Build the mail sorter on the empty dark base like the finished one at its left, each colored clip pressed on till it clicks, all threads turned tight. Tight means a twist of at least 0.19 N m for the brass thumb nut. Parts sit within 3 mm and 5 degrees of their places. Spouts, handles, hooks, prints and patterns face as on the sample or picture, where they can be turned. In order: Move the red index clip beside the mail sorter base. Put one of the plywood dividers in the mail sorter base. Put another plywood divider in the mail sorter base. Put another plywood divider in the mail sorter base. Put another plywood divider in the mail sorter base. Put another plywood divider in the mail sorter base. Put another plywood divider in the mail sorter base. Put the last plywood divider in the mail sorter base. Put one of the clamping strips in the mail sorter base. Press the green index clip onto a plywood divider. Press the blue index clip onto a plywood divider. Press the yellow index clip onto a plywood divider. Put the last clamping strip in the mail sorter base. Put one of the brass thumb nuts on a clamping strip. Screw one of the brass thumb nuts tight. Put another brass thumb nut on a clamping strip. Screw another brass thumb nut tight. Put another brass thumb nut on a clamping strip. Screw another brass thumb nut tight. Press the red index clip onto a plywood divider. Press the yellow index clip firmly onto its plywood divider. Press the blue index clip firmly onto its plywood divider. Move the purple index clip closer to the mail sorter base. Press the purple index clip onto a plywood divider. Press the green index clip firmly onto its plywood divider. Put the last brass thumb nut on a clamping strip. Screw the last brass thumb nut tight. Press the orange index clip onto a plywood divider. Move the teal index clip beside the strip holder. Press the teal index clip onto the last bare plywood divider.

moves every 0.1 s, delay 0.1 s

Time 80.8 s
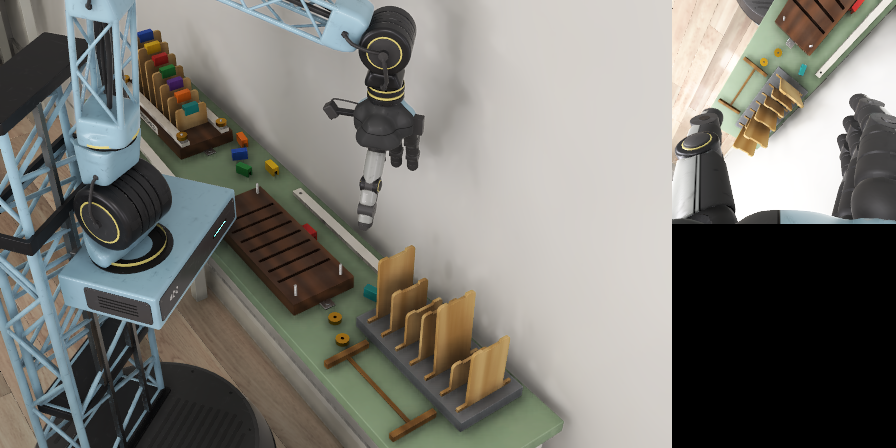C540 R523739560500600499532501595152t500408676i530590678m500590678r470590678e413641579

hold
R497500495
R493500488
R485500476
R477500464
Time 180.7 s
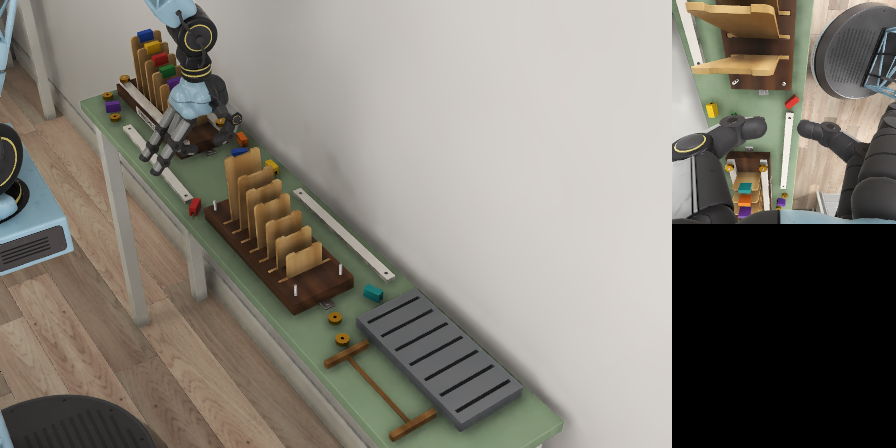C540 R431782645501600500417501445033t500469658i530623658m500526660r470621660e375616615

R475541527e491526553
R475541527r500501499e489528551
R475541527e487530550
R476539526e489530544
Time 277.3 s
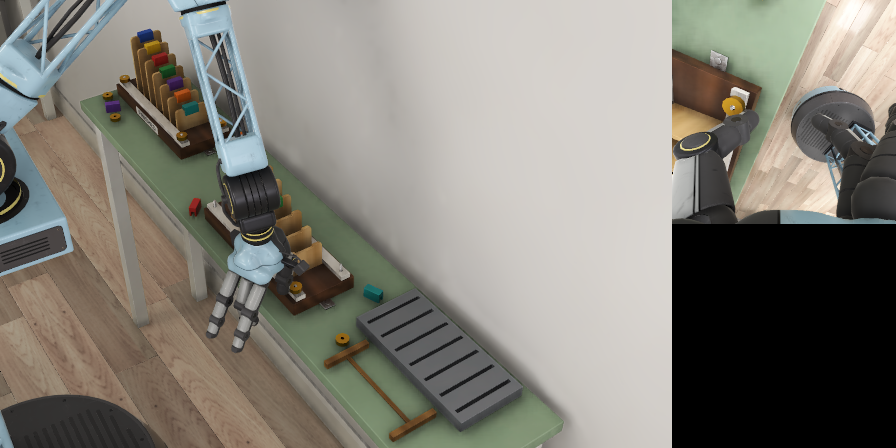C540 R471809561505600508443509418067t500456675i530624657m500547678r470625657e430643605

R514500515t500489501
R513501508t500489501
Rt500491500
hold
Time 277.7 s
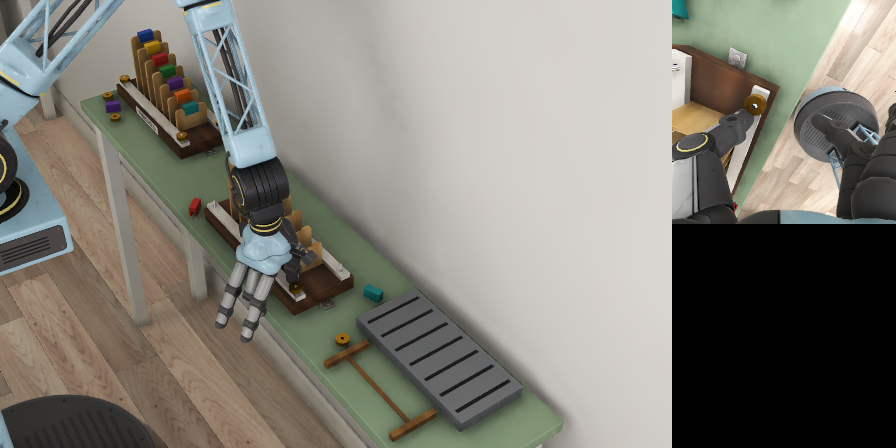C540 R475809567505600508444509418077t500446676i530624657m500547678r470625657e429644610

Rt500498500
R501499499t500501500
R508499499t500503500
R515500497t500504500
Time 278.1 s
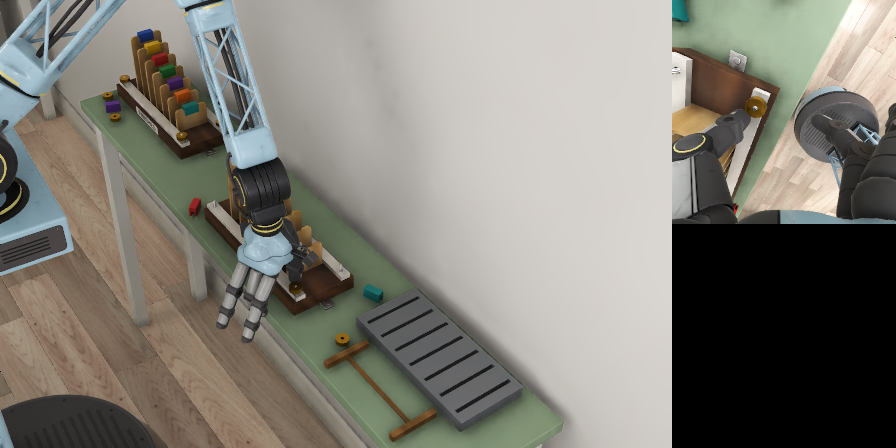C540 R476809566505600508443509418079t500444676i530624657m500547678r470625657e429644610

R517500491t500505500
R513500487t500505500
R507500489t500506500
Rt500506500
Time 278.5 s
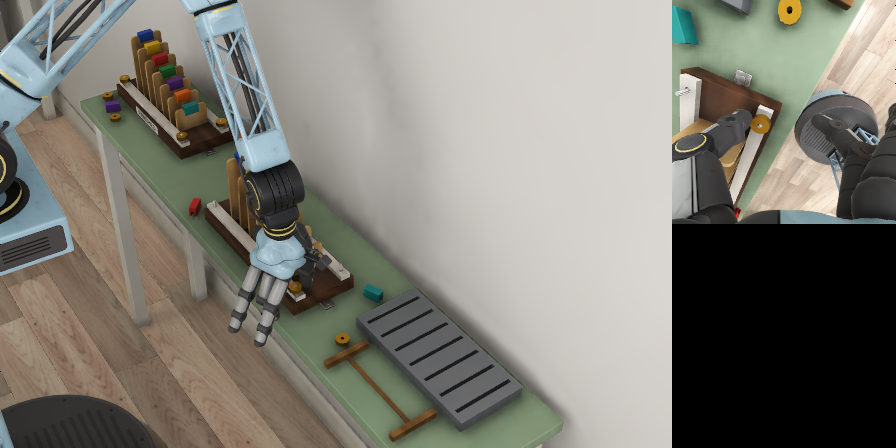C540 R481809563505600508443509418077t500446676i530624657m500547678r470625657e432647608

Rt500507499
Rt500507499
R499500498t500507499
R497500491t500507499
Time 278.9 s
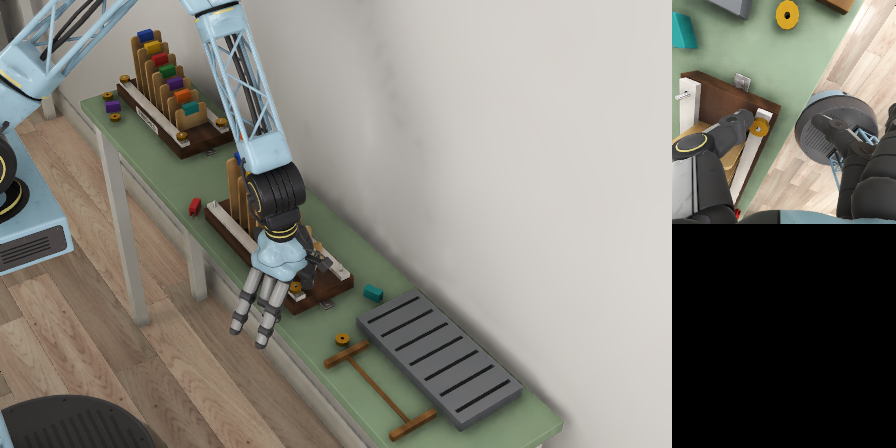C540 R482809563505600508443509418075t500448676i530624657m500547678r470625657e432647608

R494500485t500507500
R489500483t500508500
R484500486t500509500
R486500493t500509500
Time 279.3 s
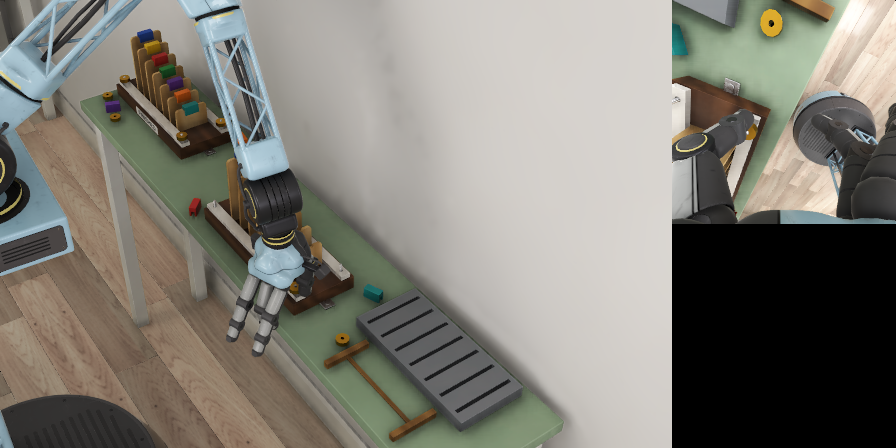C540 R479809556505600508442510419071t500452676i530624657m500547678r470625657e433646604

R492500499t500506499
Rt500502500e499501504
hold
Rt500496500
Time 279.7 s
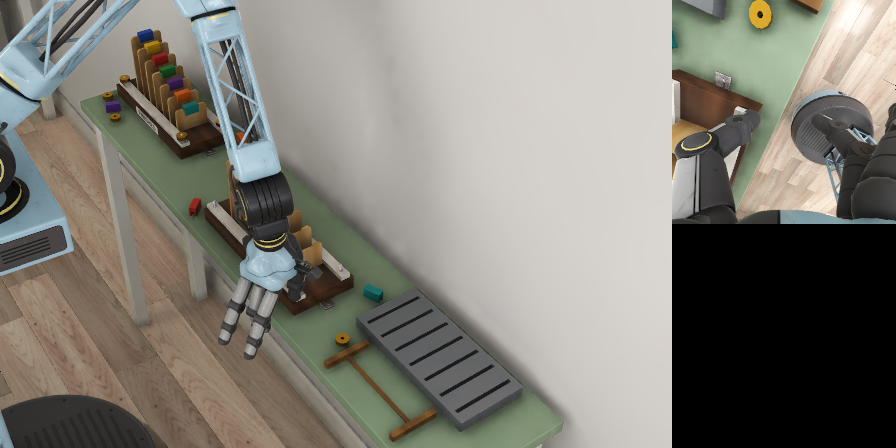C540 R477809556505600508443509418066t500457675i530624657m500547678r470625657e433645604

R500499500t500497497m500498497
R500494500t500500492m500495492
R501489502t500504487m500492487
R502490506499500501500t500508485m500491485
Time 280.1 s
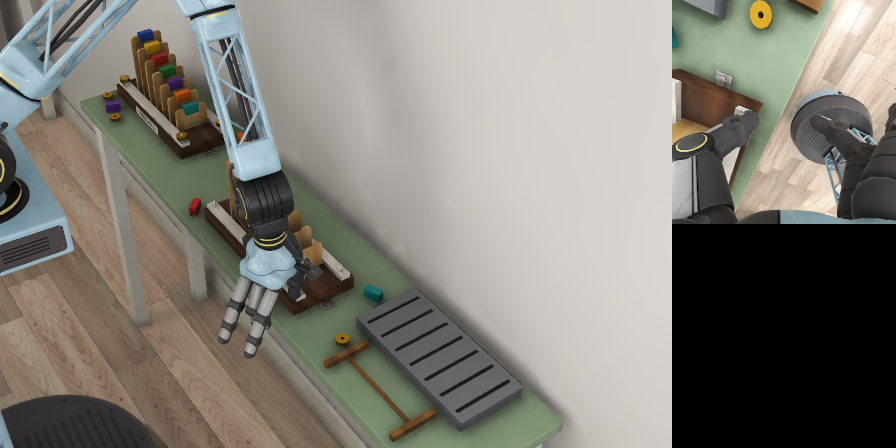C540 R477807556505600508443509418062t500457671i530624657m500542673r470625657e432645604

R504496510t500510489m500490489
R505501513498500501500m500490494
R505502512m500497498
R505502512498500501500t500502499m500497499
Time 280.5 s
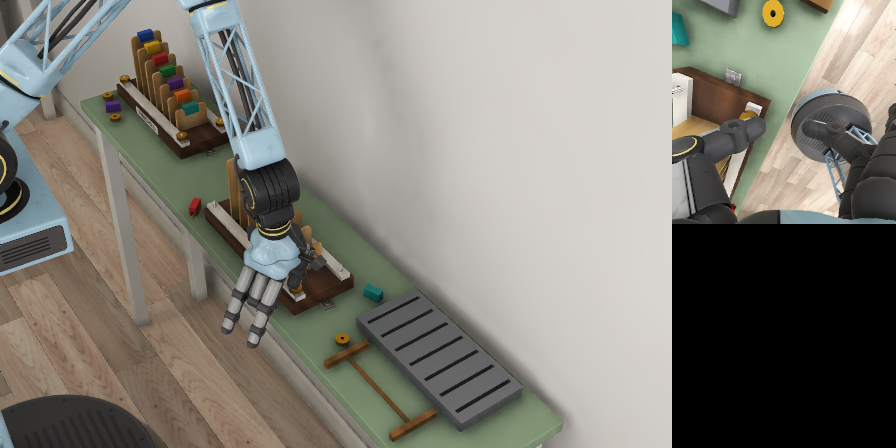C540 R478806560504600506443507418040t500467658i530624657m500530660r470625657e430644608

R506503512t500502501m500498500
R506504513499500501500t500496506i500498502m500491497r500497502
R505503512499500501500t500502501i500501500m500498500r500499500
R505502512498500501500r500501499
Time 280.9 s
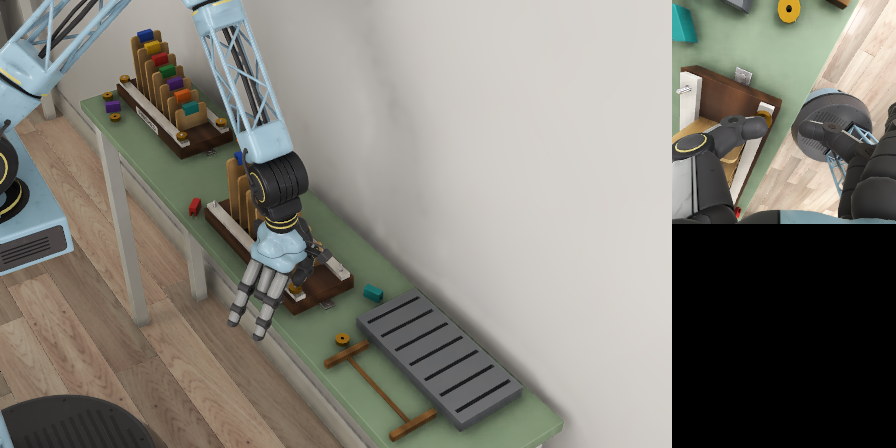C540 R481807565502600504443505418034t500467660i530624657m500525659r470623658e429647614

R505503513498500501500
R505505513498500501500
R504506511499500501500
R503509508499500501500
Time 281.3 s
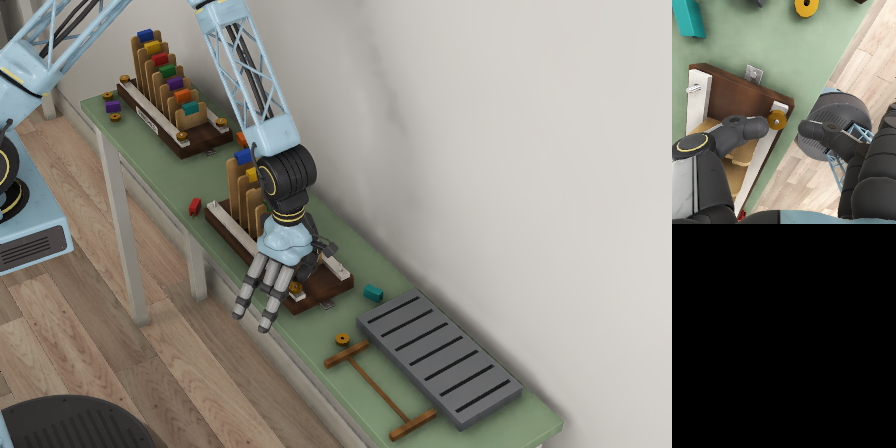C540 R483809571500600501443501418033t500470658i530624658m500527660r470625656e429651621

R502511504
R501509501
hold
hold
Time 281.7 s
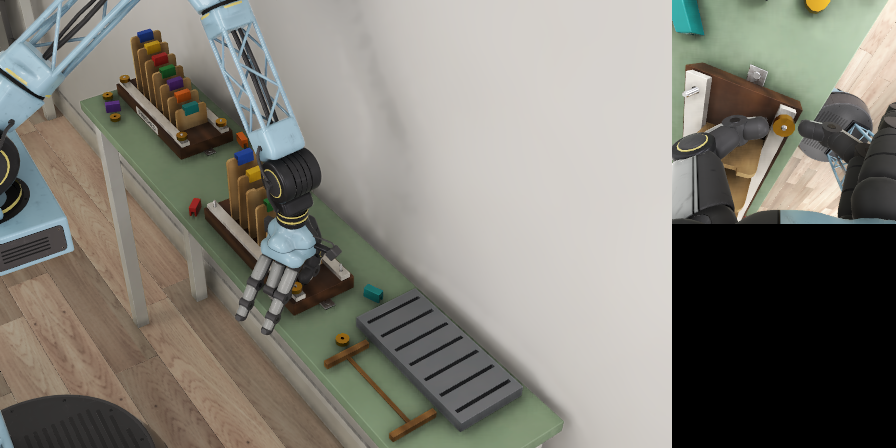C540 R483812572500600501443500418033t500470658i530624658m500527660r470625656e430653622

Rt500501500i500501499m500499500
Rt500505500m500495500
hold
Rm500495500
Rt500503500m500495500
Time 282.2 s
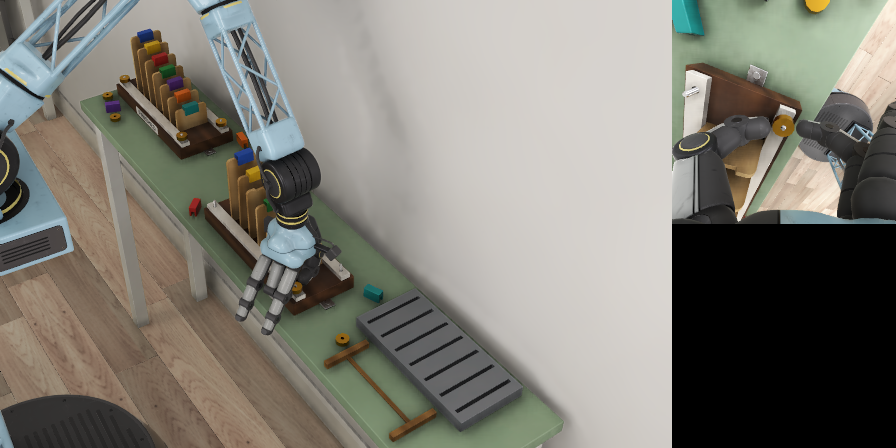C540 R483812572500600501443500418026t500474658i530623659m500523660r470625656e430653622

Rt500503500m500495500
Rt500499500m500501500
Rt500505497i500499500m500489495r500496503
Rt500512492i500497503m500478487r500493506
Rt500518489i500493506m500470481r500493506
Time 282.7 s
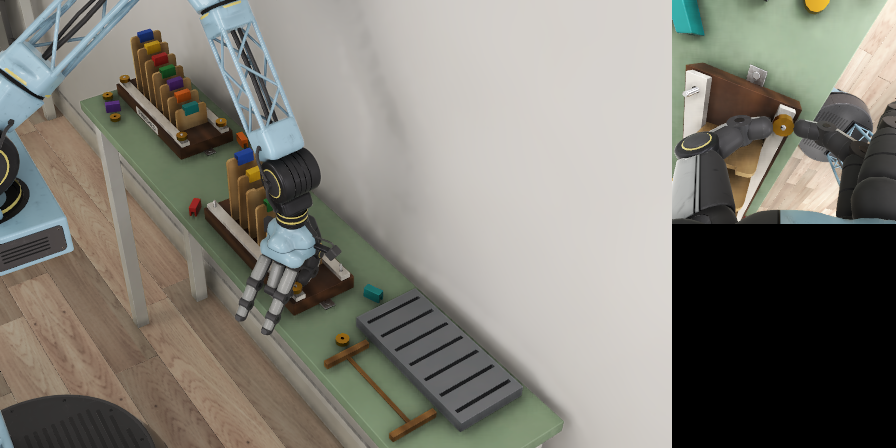C540 R483812572500600501443500418021t500475658i530621660m500520660r470623658e430653621

Ri500493506m500473482r500492506
Rt500519491i500492506m500471482r500492506
Ri500493505r500492506
Rt500518491i500495504r500492505
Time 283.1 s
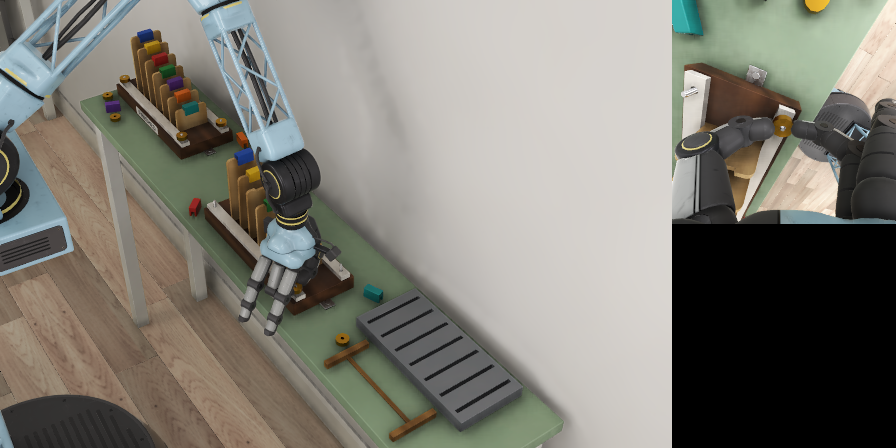C540 R483812572500600501443501418018t500477657i530613667m500518659r470614665e430653621

R500499500500502500500i500495503r500492505
R500499500500512500500r500492505e499506509
R500499500500523500500i500499501r500492505
R500500500500529500500r500492505
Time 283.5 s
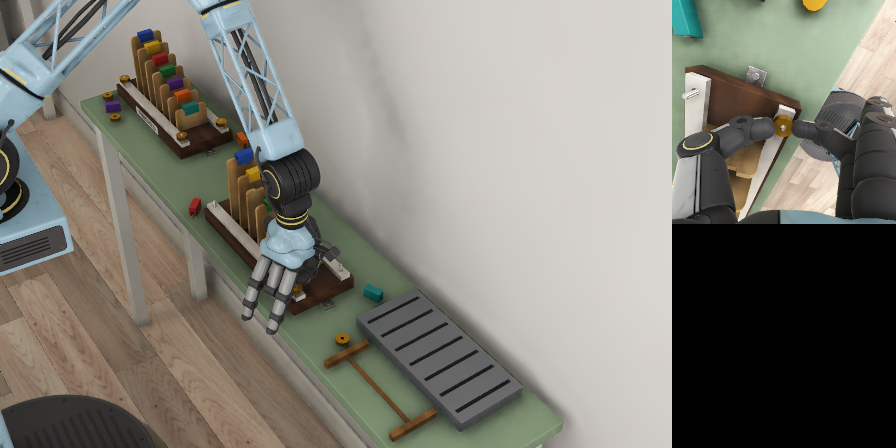C540 R483812572500600501434501425017t500478657i530603673m500519659r470605671e430655624

R500499500500529501500
R500499500500519501500
hold
hold
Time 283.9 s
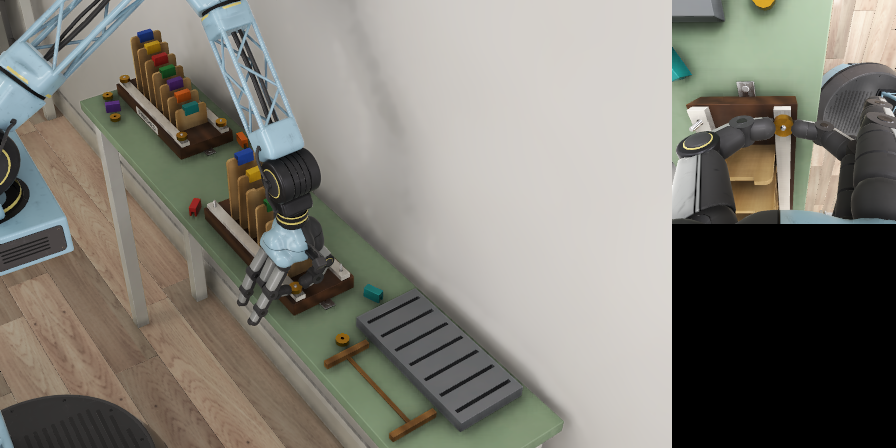C540 R483812572500600501414500450018t500478657i530606672m500519659r470598675e430657627

hold
R500499500500512500500
R500499500500524500500
R500499500500531500500e498511514
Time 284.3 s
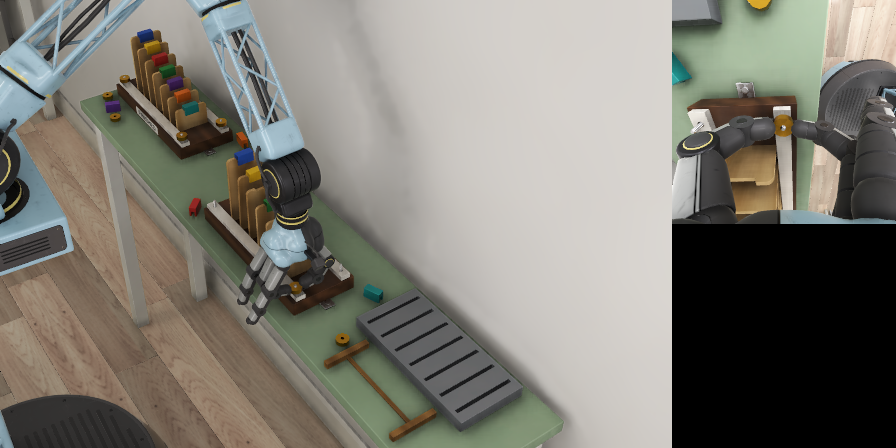C540 R483812572500600501411500454017t500478657i530606672m500519659r470598675e430657627

R500499500500529500500
R501499500500519500500
hold
hold
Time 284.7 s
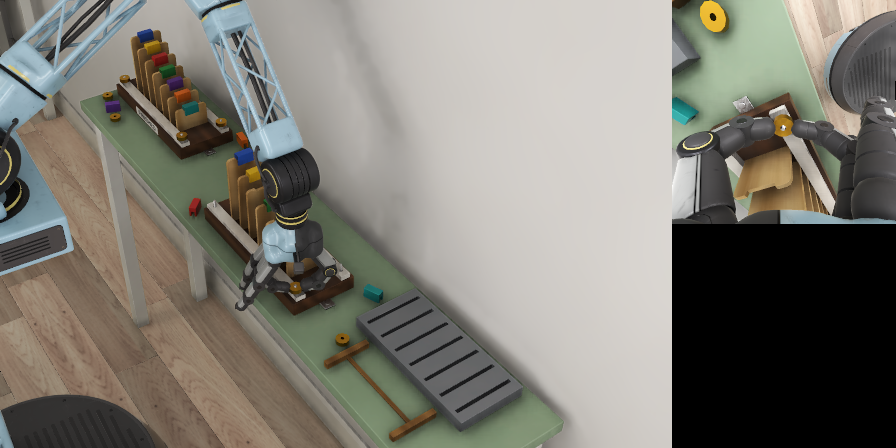C540 R483812572500600501400500491018t500478657i530606672m500519659r470598675e429661632

hold
Rt500509496i500501499m500483492
Rt500500499i500501500m500499500
Rt500499500m500499500
Ri500501499m500500499
